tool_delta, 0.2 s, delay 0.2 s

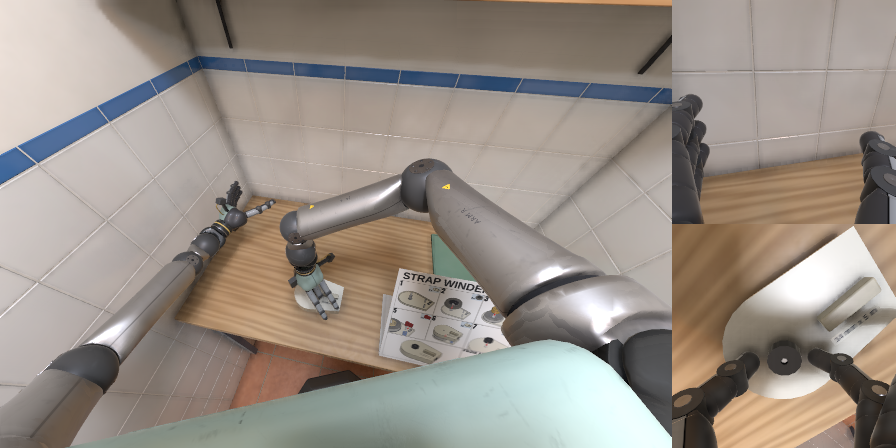R -81 707 302, 2 100 0, 65 -1 -76, 41, tips 0 -30 145, 23 101 130, 0 28 147, -23 103 129. L -296 561 589, 42 -3 91, 91 6 -42, 126, tips 0 76 145, 23 -74 147, 0 -74 147, -23 -74 147. Camera 765, 0 77 63, 100 0 0

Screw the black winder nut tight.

R500500500500500499494t500504500i500501499m500496500r500499500 L500500500500500500500t500500500i500500500m500500500r500500500
